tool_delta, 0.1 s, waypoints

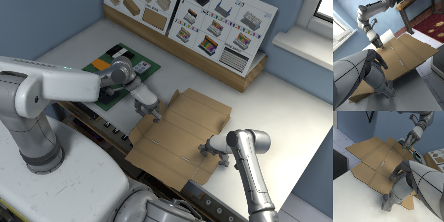R 188 1069 646, -5 100 3, -83 -6 55, 30, tips 14 18 122, 17 82 123, 6 47 80, -11 43 71. L -56 1022 803, 7 100 -4, -84 8 54, 25, tips 15 -23 119, 17 -81 123, 6 -47 81, -11 -43 71. Base. Camera 1854, 1 77 64, 100 -1 0

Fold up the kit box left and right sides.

R500504504498500499481t504519498i500500500m500500500r500500500 L502486497518501500489t502489500i500500500m500500500r500500500 B500500501
